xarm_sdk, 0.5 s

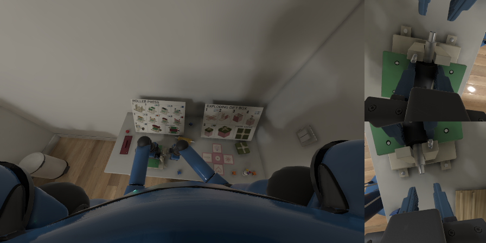R 356 56 90, 5 34 -94, 99 -15 0, 30. L 372 159 90, -2 -15 -99, -99 15 0, 35. Base. Camera 99 -4 957, 53 -3 -85, -6 -100 0
right.set_servo_cartesian([356.3, 56.3, 89.8, -180.0, -19.8, 81.5])
right.set_gripper_position(272)
left.set_servo_cartesian([372.3, 158.8, 89.7, -179.8, -8.7, -98.5])
left.set_gripper_position(319)
base.move(0.0, 0.0, 0.0)

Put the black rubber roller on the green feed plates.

right.set_servo_cartesian([356.2, 56.2, 89.8, -180.0, -19.8, 81.5])
left.set_servo_cartesian([372.6, 160.2, 78.7, -179.7, -11.2, -98.5])
left.set_gripper_position(0)
base.move(0.2, -0.1, 0.0)
